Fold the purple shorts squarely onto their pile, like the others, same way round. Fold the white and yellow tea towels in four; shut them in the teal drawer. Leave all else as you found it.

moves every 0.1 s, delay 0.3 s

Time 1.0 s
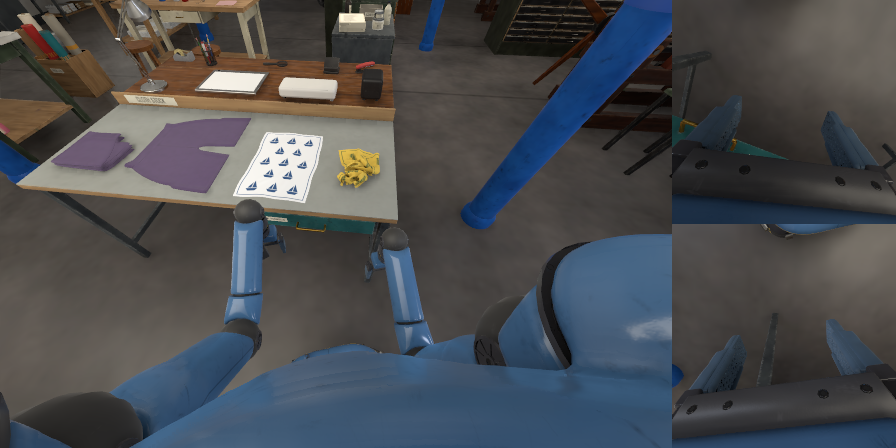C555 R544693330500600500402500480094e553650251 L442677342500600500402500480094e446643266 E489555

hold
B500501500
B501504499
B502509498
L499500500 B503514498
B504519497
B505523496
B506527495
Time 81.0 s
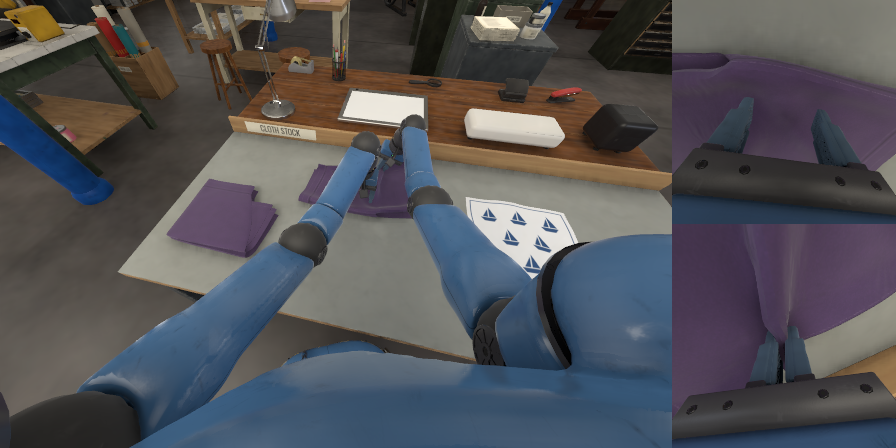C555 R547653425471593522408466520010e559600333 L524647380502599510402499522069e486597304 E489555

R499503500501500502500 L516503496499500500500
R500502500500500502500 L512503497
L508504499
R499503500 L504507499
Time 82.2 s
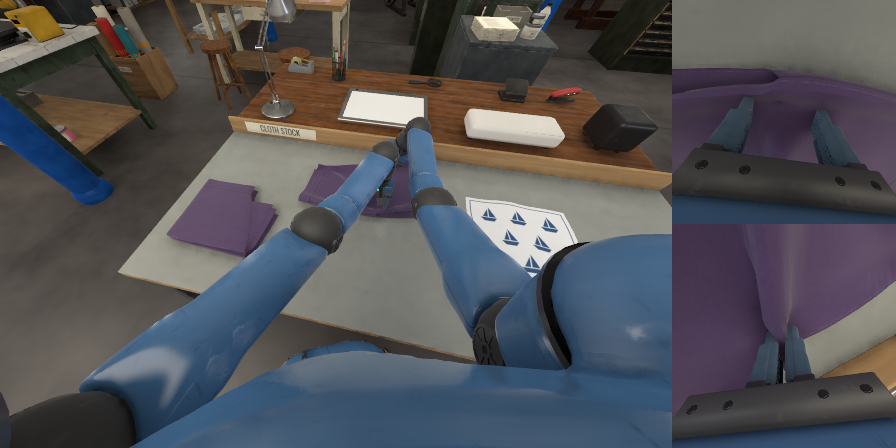C555 R547653425464591523411460520010e560600333 L536653377502600509402500522069e493585305 E489555

hold
hold
hold
hold
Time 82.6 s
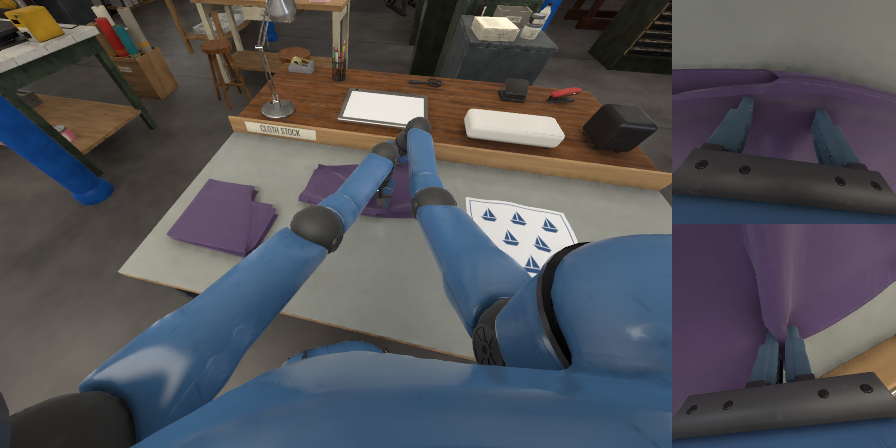C555 R547653425464591523411460520010e561600333 L536653377502600509402500522069e493585305 E489555

L500501500
L500503501
L500504501
L500503500
L499504500
L499504500
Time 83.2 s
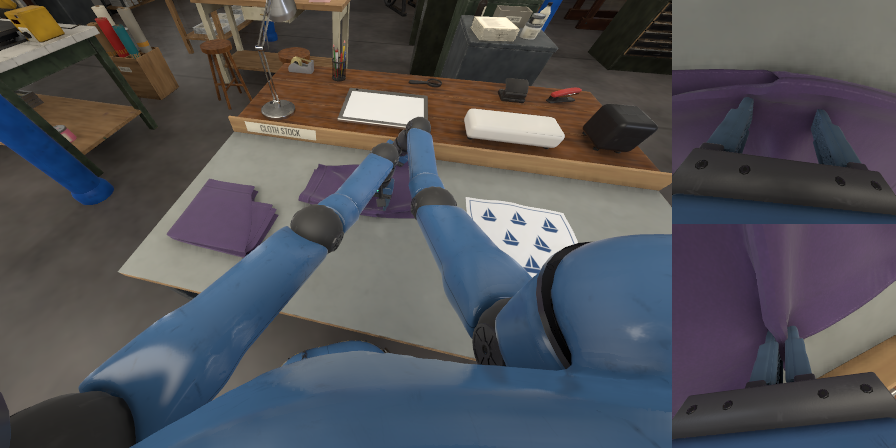C555 R547653425464591523411460520010e561600333 L536654377502600509402500522069e493584305 E489555

hold
hold
L499503500
hold
L499504500
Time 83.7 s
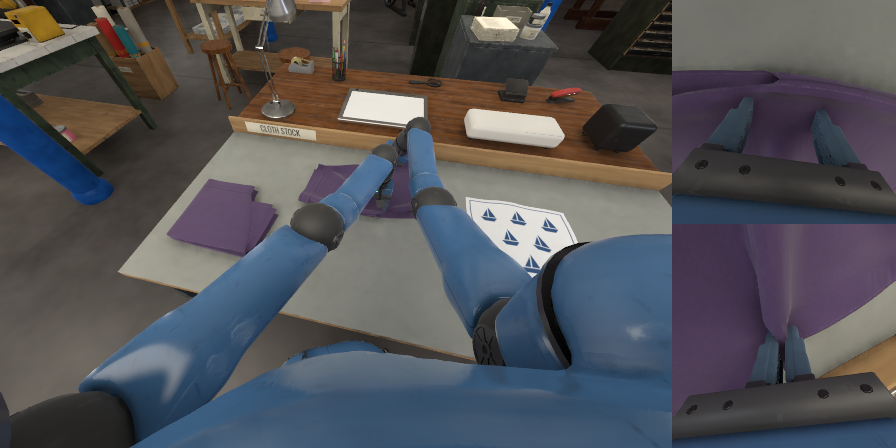C555 R547653425464591523411460520010e561600333 L536655378502600509402500522069e493583305 E489555

hold
L499504499
hold
hold
L499505499
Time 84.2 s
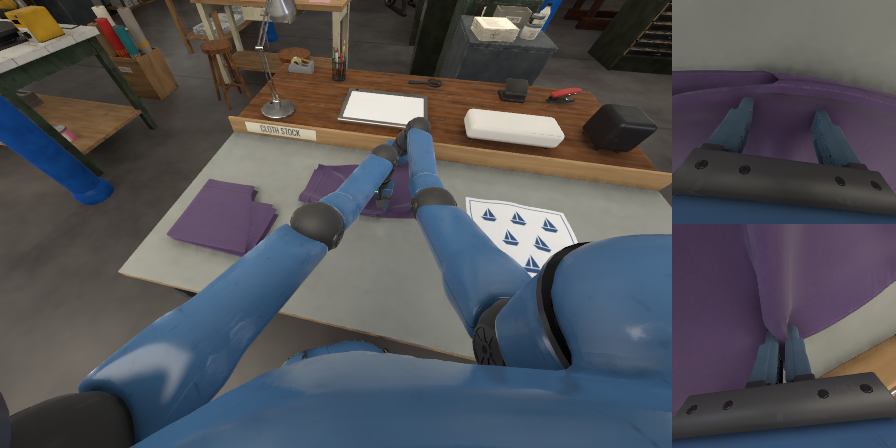C555 R547653426464591523411460520010e561600333 L536655378502600509402500522069e493582306 E489555

hold
hold
Le502489503
hold
hold
L499505499499500501490
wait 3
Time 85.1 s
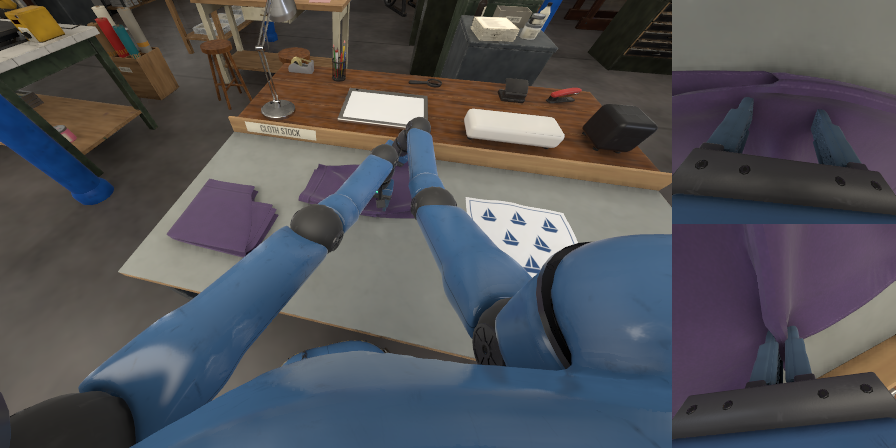C555 R547653426464591523411460520010e561600333 L536655378502600509402500522069e493584305 E489555

L499505500500501500497
hold
L499505499499500500490
hold
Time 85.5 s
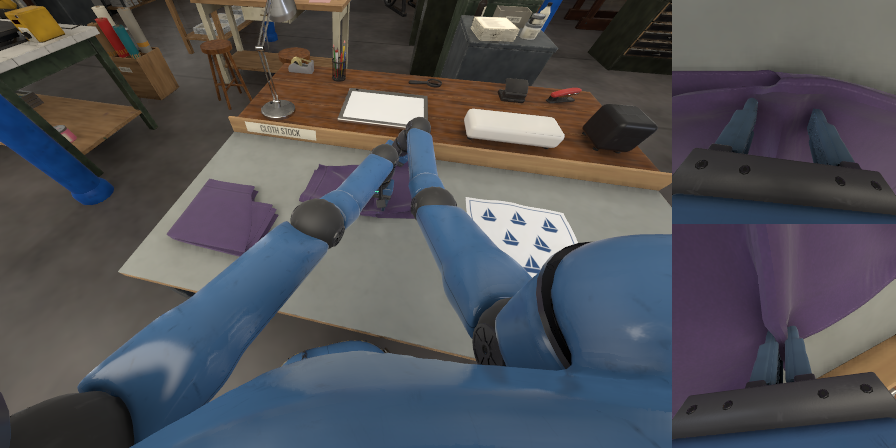C555 R547653426464591523411460520010e561600333 L536655377502600509402500522060e494581306 E489555

L499505500500500501497
hold
L499505499500500500490
hold
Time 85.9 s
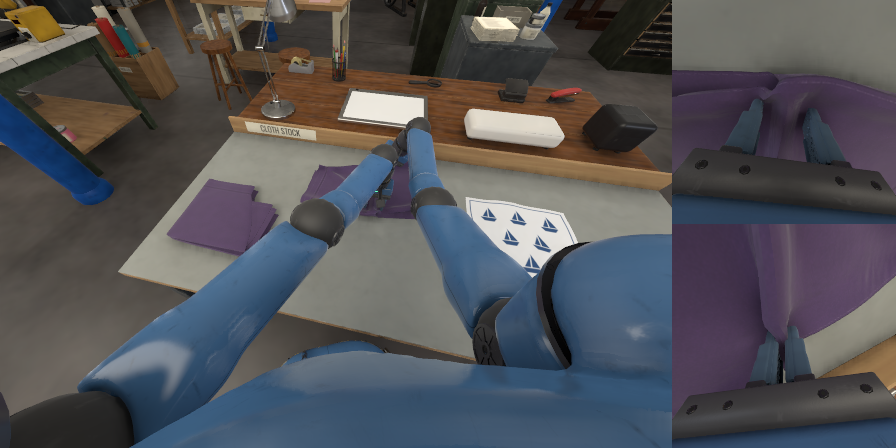C555 R547653426464591523411460520010e561600333 L536655377502600509402500522048e494581306 E489555

L499505500499500500497
hold
L499505499500500501490
hold
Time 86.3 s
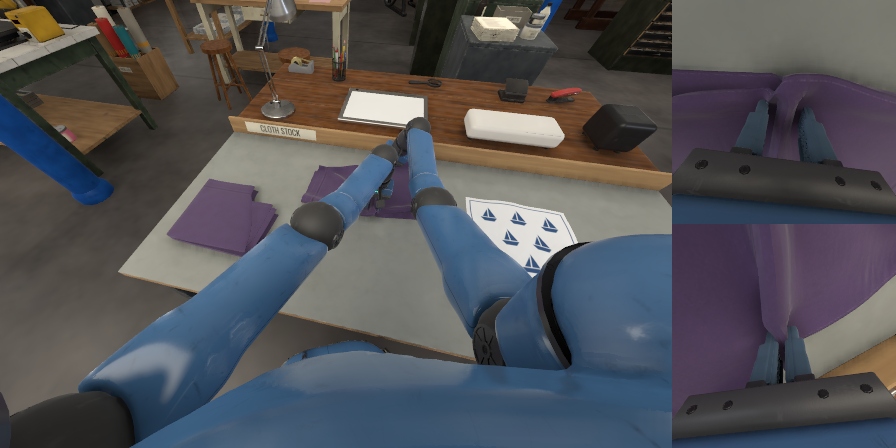C555 R547653426464591523411460520010e561600333 L536655378502600509402500522037e493582306 E489555

L500505499500500500497
hold
L499505499499500500490
L499506499499500500490
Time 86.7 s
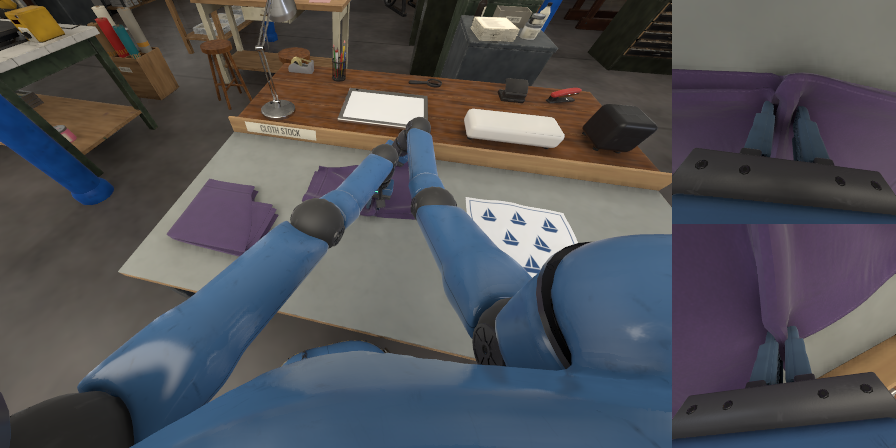C555 R547653426464591523411460520010e561600333 L536655378501600509402499522025e494580306 E489555

L499505500500500500496
hold
L500505499500500501493
L500506499500500500493
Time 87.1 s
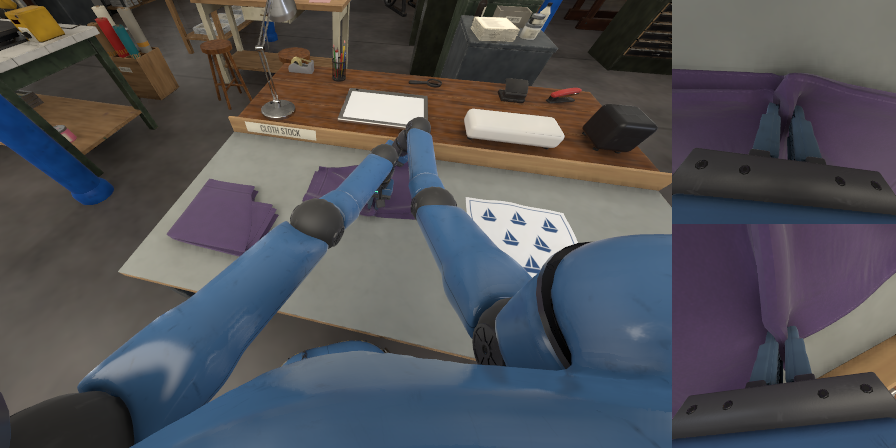C555 R547653426464591523411460520010e561600333 L536655378502600509402500522015e494580306 E489555

L500505499499500500494
L499505499499500500494
L500506500500500500494
hold
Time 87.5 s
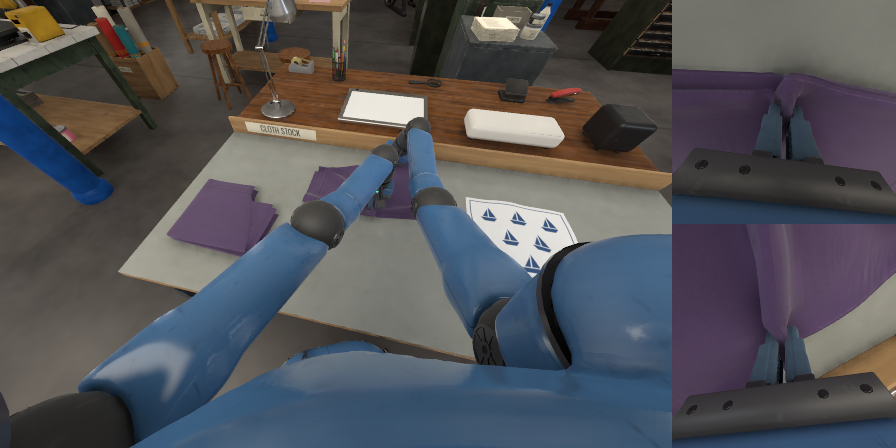C555 R547653426464591523411460520010e561600333 L536655378502600509402500522012e494582306 E489555

hold
L499505500
hold
hold
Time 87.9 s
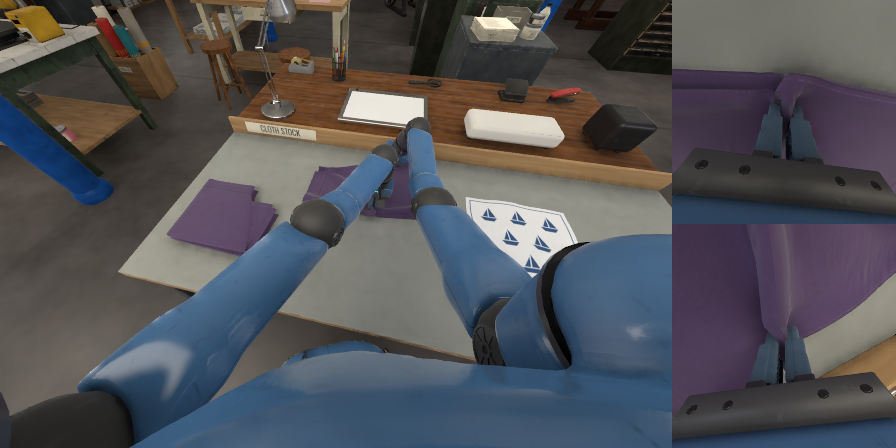C555 R547653426464591523411460520010e561600333 L536655378502600509402500522012e494581306 E489555

Le502493502
R500501500 L500503499
R500497500e500497499 L500499499e501493500
R500492500e500491499 L500494500e500488500
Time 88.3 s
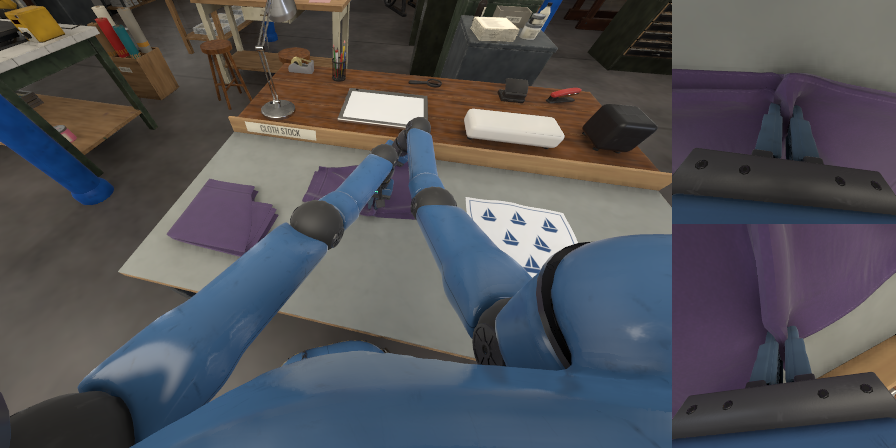C555 R547653426464591523411460520010e561600333 L536655378502600509402500522012e494581306 E489555

R500486500e500485500 L500487499500500500500e500485500
R500481499e500482500 L499481499e500482500
R500477499e500479500 L500478499e500479500
R500475500e500479500 L500475500e500478500
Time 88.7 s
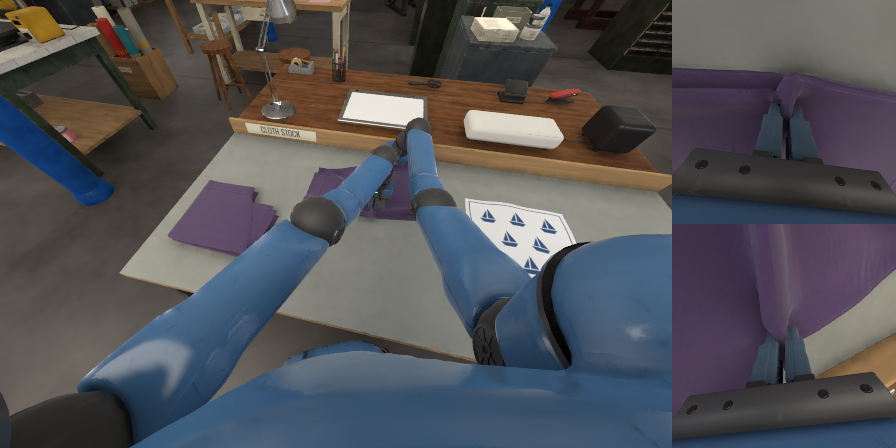C556 R547654425464591523411460520010e560601332 L536656377502600509402500522012e494579306 E489555

R500474500e500480500 L500474500e500478500
R500475500e500479500 L500475500e500478500
R500477500e500478500 L500476499e500478500
R500478500e500478500 L499478498e500478500
